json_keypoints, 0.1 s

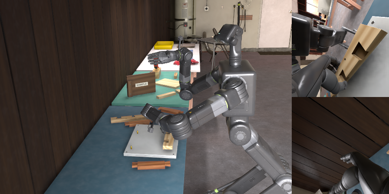R 430 -54 487, 23 97 10, 97 -22 -10, 96, tips 15 -12 123, 21 106 124, 4 106 125, -13 107 122, -28 104 102. L 360 59 56, 0 -55 -83, 100 0 0, 45, tips 16 -18 124, 21 -79 125, 4 -79 125, -12 -72 122, -28 -73 109. Base. Camera 210 1622 842, 17 -93 -34, -99 -16 -4
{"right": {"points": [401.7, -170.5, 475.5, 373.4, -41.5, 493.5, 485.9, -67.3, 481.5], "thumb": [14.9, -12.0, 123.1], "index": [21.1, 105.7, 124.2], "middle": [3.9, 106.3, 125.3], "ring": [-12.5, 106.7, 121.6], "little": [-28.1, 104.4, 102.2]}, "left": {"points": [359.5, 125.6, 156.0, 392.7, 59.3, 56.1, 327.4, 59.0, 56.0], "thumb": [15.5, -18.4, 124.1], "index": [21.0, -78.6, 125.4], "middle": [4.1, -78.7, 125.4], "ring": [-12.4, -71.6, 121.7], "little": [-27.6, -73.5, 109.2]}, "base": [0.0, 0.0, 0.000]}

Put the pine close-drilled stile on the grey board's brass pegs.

{"right": {"points": [401.6, -170.4, 475.7, 373.2, -41.4, 493.5, 485.7, -67.2, 481.6]}, "left": {"points": [359.4, 125.3, 149.1, 385.1, 59.1, 49.1, 334.7, 58.9, 49.0], "thumb": [17.7, -47.5, 116.1], "index": [20.1, -61.6, 122.4], "middle": [3.9, -66.9, 122.4], "little": [-27.5, -73.3, 109.2]}, "base": [0.0, -0.2, 0.000]}
